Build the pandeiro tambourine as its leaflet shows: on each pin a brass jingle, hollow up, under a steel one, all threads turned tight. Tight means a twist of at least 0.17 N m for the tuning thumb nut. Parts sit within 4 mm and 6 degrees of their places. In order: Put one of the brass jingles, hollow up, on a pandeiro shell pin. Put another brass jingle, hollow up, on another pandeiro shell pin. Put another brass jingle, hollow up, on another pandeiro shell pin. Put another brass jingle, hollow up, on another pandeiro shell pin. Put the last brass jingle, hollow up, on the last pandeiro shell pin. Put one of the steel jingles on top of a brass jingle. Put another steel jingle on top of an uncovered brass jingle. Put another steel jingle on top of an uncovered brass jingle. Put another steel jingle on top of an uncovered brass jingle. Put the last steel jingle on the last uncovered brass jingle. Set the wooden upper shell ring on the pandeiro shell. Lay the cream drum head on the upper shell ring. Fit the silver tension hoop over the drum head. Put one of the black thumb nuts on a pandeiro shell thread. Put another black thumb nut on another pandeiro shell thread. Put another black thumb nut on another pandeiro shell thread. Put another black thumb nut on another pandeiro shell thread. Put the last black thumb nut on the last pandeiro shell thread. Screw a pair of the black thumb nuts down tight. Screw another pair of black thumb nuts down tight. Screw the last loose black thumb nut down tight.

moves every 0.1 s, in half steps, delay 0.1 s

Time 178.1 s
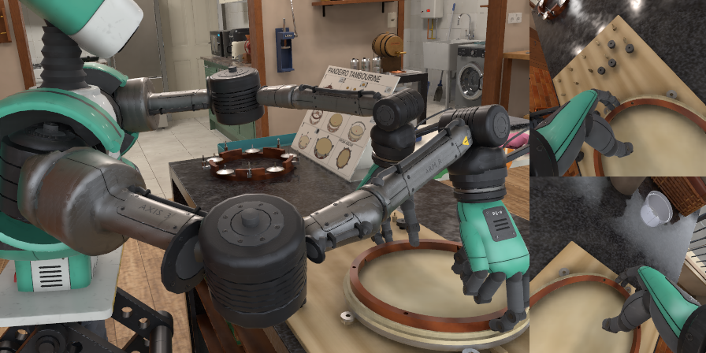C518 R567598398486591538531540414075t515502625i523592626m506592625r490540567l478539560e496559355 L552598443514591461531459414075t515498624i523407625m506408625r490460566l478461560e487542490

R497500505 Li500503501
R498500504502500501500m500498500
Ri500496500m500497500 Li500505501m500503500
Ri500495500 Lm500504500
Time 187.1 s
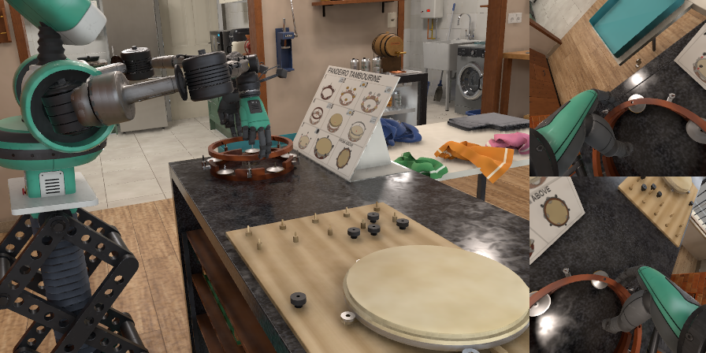C518 R492595599488592538529540413075t515502625i524592625m507592625r490540567l478539560e470535521 L478594644514592464530461413075t515498624i523408625m507408625r490460566l478461560e398538666

R494514509504500499500 L501516487
R496510507 L503512489
R496510507 L503510489
R494514509m500496500 L501512487
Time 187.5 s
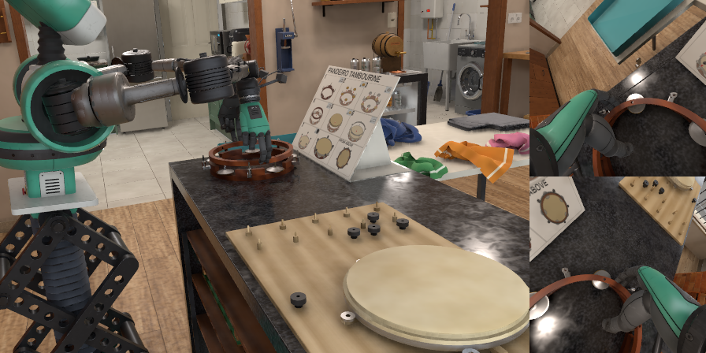C518 R492598599489592538529540413075t515502625i524592625m507592625r490540567l478539560e470537521 L478598644514592464530461413075t515498624i523408625m507408625r490460566l478461560e398540667

R496518510i498486501 L501516487
R496514510m499496500 L501516490m500505500
Li500514500
R494502509
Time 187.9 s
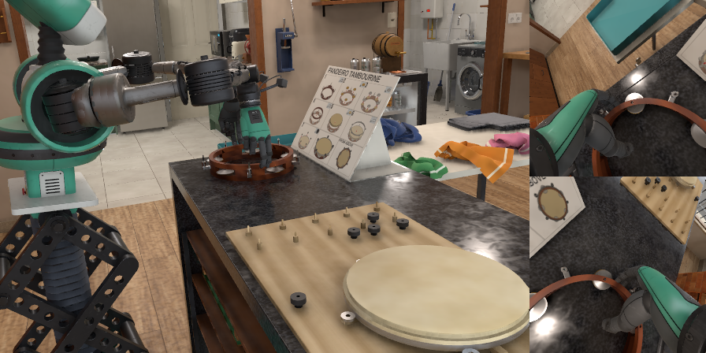C518 R492601599489592538529540413075t515502625i523592626m506592625r490540567l478539560e471538521 L478601644514592464530461413075t515498624i523408625m506408625r490460566l478461560e398541667

Ri499485500 L503502489496502499500
Li499513501
R497502503 L501502493
R500502494e500494489 L499502501e496496504
R503502489 L496502510m499503500e493494507
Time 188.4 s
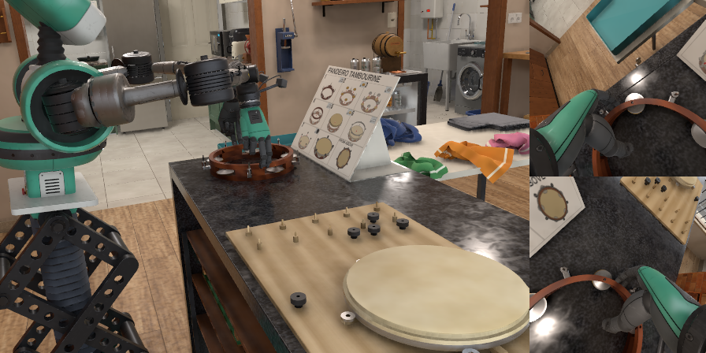C518 R492601598489592538529540413074t515502625i524591625m506591625r490540567l478539560e471539521 L477601644514592464530461413074t515498624i524409625m507409625r490460566l478461560e398542667

R503500486i499490500m501500500 L494500514i500510500
R503498486i499493500m500503500 L494498511i500506500m500497500
R503494491i500498500 L496496507i500502500
R503482494i500502500 L497484506i500498500m501497500
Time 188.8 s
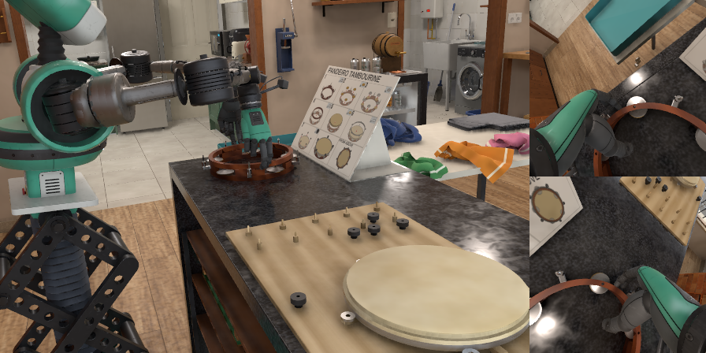C518 R493602596489591539530541414068t515502625i523581626m506589625r490540567l478539560e471538518 L477601647514592462529460413068t515498624i524419626m506412625r490460566l478461560e396541668

R501466496i501508500m500501500 L499466504i500492500m500498500
R503452494500498500500i501510500 L500454497i500491499
R507446490i501508500 L504450487500498500500i500492499
R518456479500496500500 L511460472500494500500
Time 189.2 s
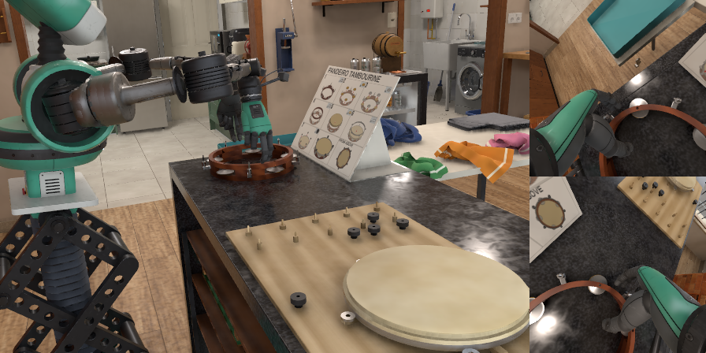C518 R493595595488591540530541414072t515502625i523587626m506591625r490540567l478539560e470535516 L476595648514591462529460413073t515498624i524412626m506408625r490460566l478461560e396539669

R534476463499492501500i500502500 L518478453500492500500
R553492446500488503500 L528490429500488500500
R570500429501482501500e495500451 L536498406499484501500e552498439
R581502417500480500500e494500446 L540500393499480501500e556496423
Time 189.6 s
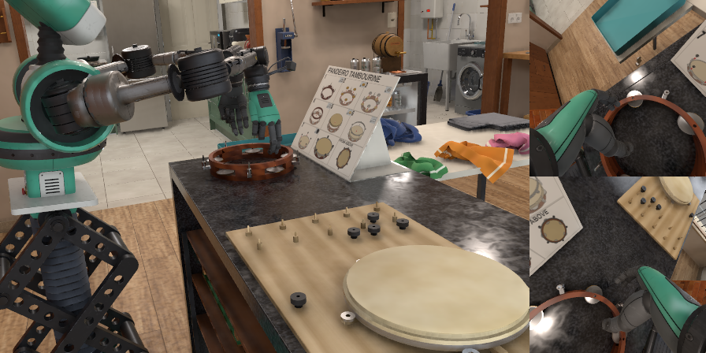C518 R500589587485591539534541416074t515502625i524591626m506591625r490540567l478539560e470534511 L480589638517591463534459415075t515498624i524408625m506408625r490460566l478461560e402537663

R582502413500480500500e494504452 L543500391500480500500e556500412
R580502416500480500500 L540500393499480499500e550504409
R576502420499480499500 L536502401497482500500e541508406
R562502434499484499500 L530500420497486500500e529504416
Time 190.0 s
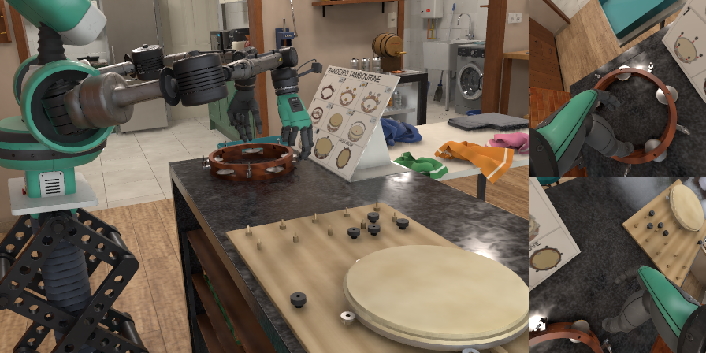C518 R518590569479591536547542422075t515502625i523591626m506591625r490540567l478539560e469535500 L490589615521591465546459421075t515498624i524408625m506408625r490460566l478461560e414537644

R543502453500490500500 L522500443499490499500e521506436
R524500473500494500500 L512500467e508502463
L504500487500498500500e503502483
R501498501
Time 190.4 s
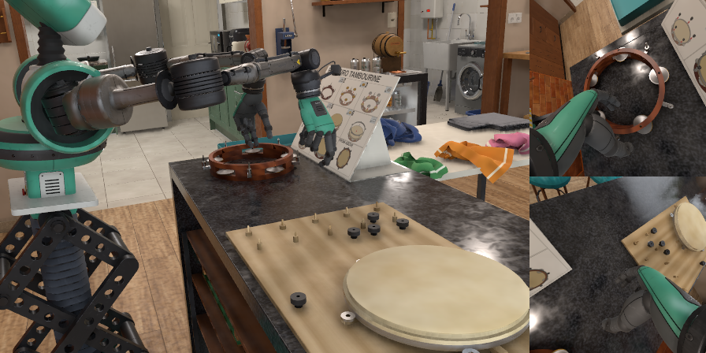C518 R528590558475591534553542427075t515502625i523591626m506591625r490540567l478539560e468536497 L495590601524591466553459426075t515498624i524408625m506408625r490460566l478461560e419538629

hold
hold
hold
hold
B500497499
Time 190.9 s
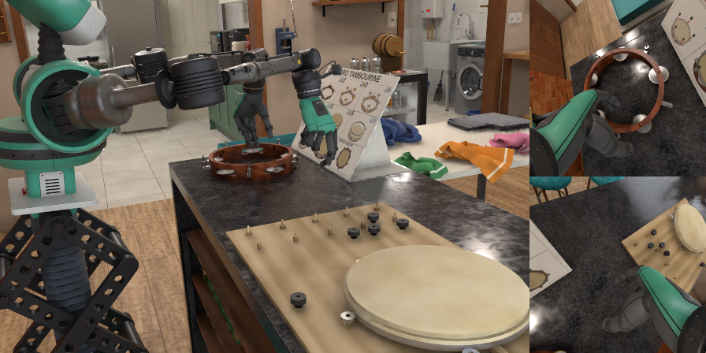C518 R528590558475591534554542427075t515502625i523591626m506591625r490540567l478539560e468536497 L495589601524591466553459426075t515498624i524408625m506408625r490460566l478461560e419538629

R499498501 B501491497
B501484495
B501478492
B502472490
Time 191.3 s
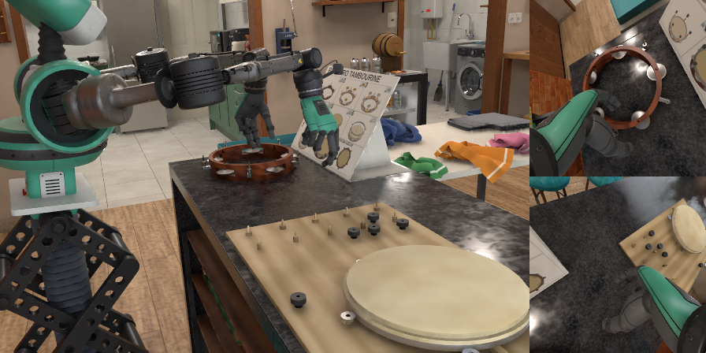C518 R529590554476591534553541426075t515502625i523591626m506591625r490540567l478539560e469536493 L497589598524591465552458426075t515498624i524408625m506408625r490460566l478461560e421538625

B503466489
B502460487
B502455485
B503451483
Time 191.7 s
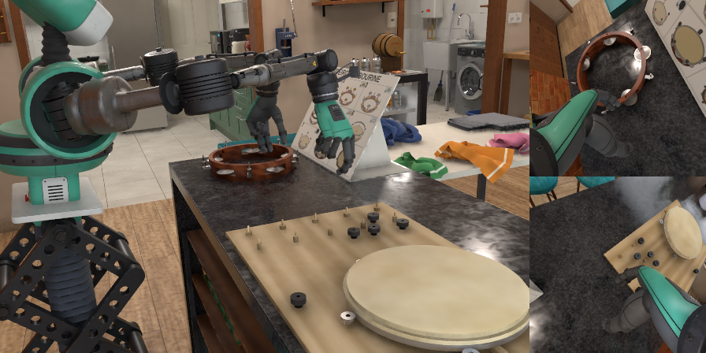C518 R537590536477591535550542424075t515502625i523591626m506591625r490540567l478539560e474536477 L505589581522591465550458424075t515498624i524408625m506408625r490460566l478461560e431538611

B503447482
B503444481
B503442480
B504440479
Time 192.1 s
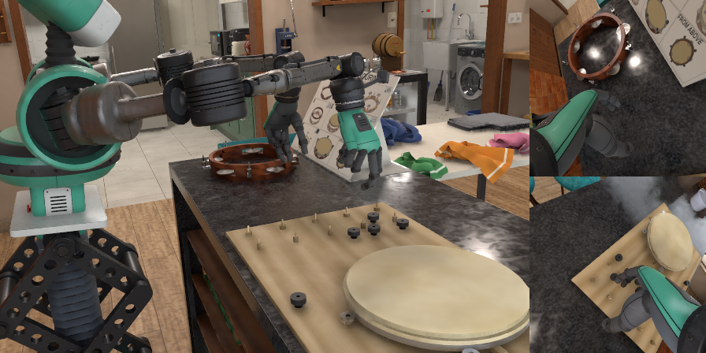C518 R546590507479591536546542422075t515502625i523591626m506591625r490540567l478539560e481536452 L518589553520591464546459421075t515498624i524408625m506408625r490460566l478461560e444538588

B504439479
B503439479
B503439479
B503440480
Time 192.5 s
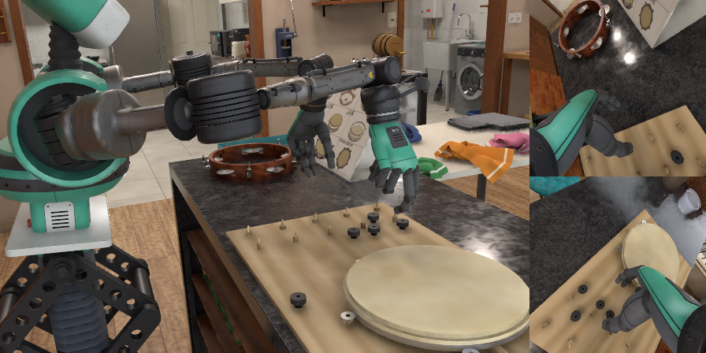C518 R556590473481591537541542419075t515502625i523591626m506591625r490540567l478539560e487536422 L530589521518591463541459418075t515498624i524408625m506408625r490460566l478461560e459538560

B503442481
B503445481
B503448482
B503452484
